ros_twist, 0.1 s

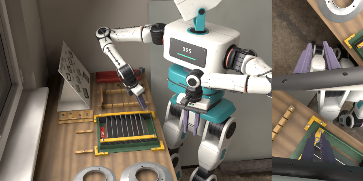R 196 -224 97, -39 9 -92, 25 97 -1, 15. L 341 180 218, -1 0 -100, 30 -95 0, 31. Base. Camera 1353 814 1135, -62 -59 -52, -68 73 -1

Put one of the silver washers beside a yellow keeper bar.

right_twist: {linear: {x: -0.020, y: 0.018, z: -0.037}, angular: {x: 0.03, y: 0.03, z: 0.23}}
right_gripper: {position: 0.000}
left_twist: {linear: {x: 0.000, y: 0.000, z: 0.000}, angular: {x: 0.00, y: 0.00, z: 0.00}}
left_gripper: {position: 0.031}
cmd_vel: {linear: {x: 0.000, y: 0.000}, angular: {z: 0.00}}
